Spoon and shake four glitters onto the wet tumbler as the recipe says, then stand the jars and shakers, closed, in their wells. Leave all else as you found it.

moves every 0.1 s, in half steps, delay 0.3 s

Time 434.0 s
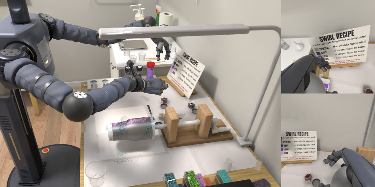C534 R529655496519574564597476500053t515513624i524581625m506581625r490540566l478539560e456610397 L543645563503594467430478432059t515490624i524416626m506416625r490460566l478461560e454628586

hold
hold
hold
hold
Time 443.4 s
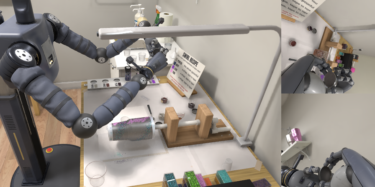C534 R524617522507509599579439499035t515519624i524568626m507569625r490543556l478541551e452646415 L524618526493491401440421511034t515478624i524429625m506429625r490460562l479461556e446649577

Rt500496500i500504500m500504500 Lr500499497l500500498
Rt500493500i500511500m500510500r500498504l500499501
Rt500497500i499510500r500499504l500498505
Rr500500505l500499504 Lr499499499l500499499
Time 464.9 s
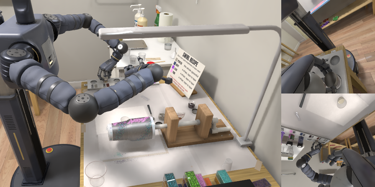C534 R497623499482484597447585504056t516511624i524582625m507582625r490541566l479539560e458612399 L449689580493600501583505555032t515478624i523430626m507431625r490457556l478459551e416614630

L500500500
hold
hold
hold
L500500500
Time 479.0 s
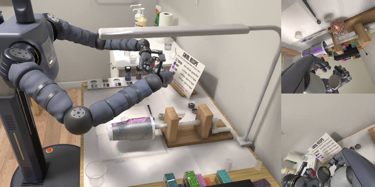C534 R526627497472516595593530523023t515519625i515568626m507545563r490543556l478542551e454624397 L523629505534463414518413545056t516489624i524418626m506417626r490460566l478461560e443637598

L502496492500500500500i500505500
Lt500495500i500505500m500505500
Lt500496500i500506500m500506500
Lt500496500i500506500m500506500
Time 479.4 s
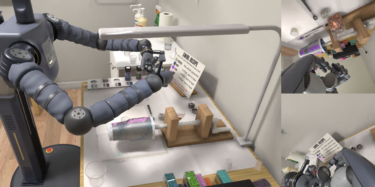C534 R526627497471516595593530523022t516519625i514569626m507544563r490542557l479541552e454624397 L525627501533462414518413545049t515486624i524421626m506421626r490460566l478461560e445637595

Lt500496500i500506500m500506500
Lt500496500i500506500m500506500
R500500500 Lt500501500i500506500m500506500
Lt500498499i500502499m500502499
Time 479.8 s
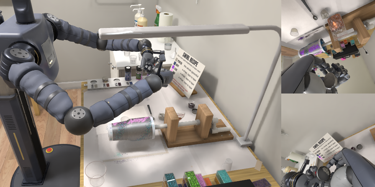C534 R526627497471516595593530523022t516519625i514569626m507544563r490542557l479541552e454624397 L525627501533462414518413545037t515482624i524429626m506429626r490460566l478461560e445637595

Lt501490498i499504498m500503498r500500498l501500498
Rt499510498m500500501 Lt501483497i499505498m500505497r500500497
Lt501482497i499507499m500507498r500500497l501500497
Rt499508499i501491498 Lt501484497i499508498r500500497
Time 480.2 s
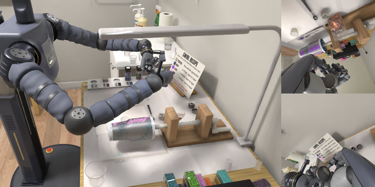C534 R526627497471516595593530523022t516519625i515569626m507544563r490542557l479541552e454624397 L525627501533462414518413545036t515482624i524431625m506431625r490460566l479461559e445637595

Rt500503500i500497500 Lr500500497l501500497
Rt500499500i500501500m500500499 Lm500508497r500500497
Rt500498500i500502500 Lr500500497l500500498
Rt500497500i500503500 Lr500500497l500500498
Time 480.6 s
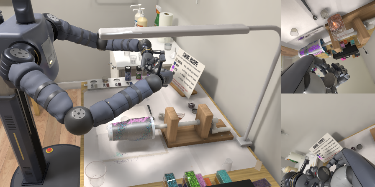C534 R526627497471516595593530523023t516518625i514569626m507544564r490542557l479541552e454624397 L525627501533462414518413545034t515480624i524431625m506431625r490460561l479461555e445637595

Rt500496500i500504500
Rt500491500i501512499m500499505r500500503l500498502 Lr500499498l500499498
Rt500495500i501510499m500499507r500499504l500498505
Rt500499499i501506499m500499507l500499505
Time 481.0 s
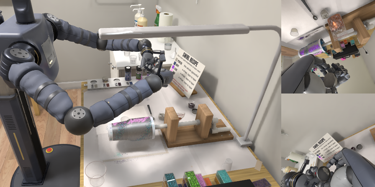C534 R526627497471516595593530523028t516515625i514573626m507544563r490542557l479541552e454624397 L525627501533462414518413545034t515480624i524431625m506431625r490460559l479461553e445637595

Rt500502500i500501500m499500505r500497504l500499503 Lr499499499l500499499
Rm499500504r500498504l500500502
R501498494l501500502
R505494484i500499500 Lr500499499
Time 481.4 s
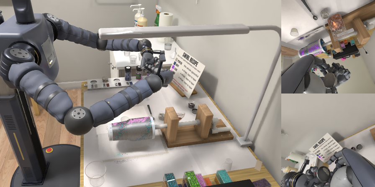C534 R526627497471516595593530523036t516512624i515582625m506543572r490540563l478539557e454624397 L525627501533462414518413545034t515480624i524431625m506431625r490459557l478459551e445637595

R508486475r500501501l500500502 L500500500501500498500
R512480470r500501501l500500501 L503506499501500494500
R511474474498500499500 L504518500504502486500
R506468483 L509532501506502475500
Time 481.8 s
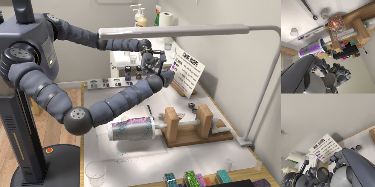C534 R527626494472515595593530523035t516512625i515581626m506543574r490540565l479539559e453623396 L525628501533462414518412545034t515480624i524431625m506431625r490458556l478459551e445637595

R501460494496500500500 L513544501509502463500
R497456501496500500500e509466496 L515554502510502457500
R495458504496500500500e508464495 L515556502512504453500
R497462505496500500500 L514556499512504453500
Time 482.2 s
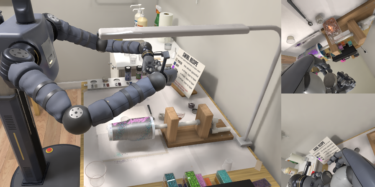C534 R529619490472517594593530522035t516512625i515581626m506543574r490540566l479539560e454619395 L526634501525461411502409541034t515480624i524431625m506431625r490458556l478459551e445640592

R498472503497500501500 L515552498512502453500
R499484502497500501500 L515548495515502453500
L514546492518502455500
L512542491518502455500
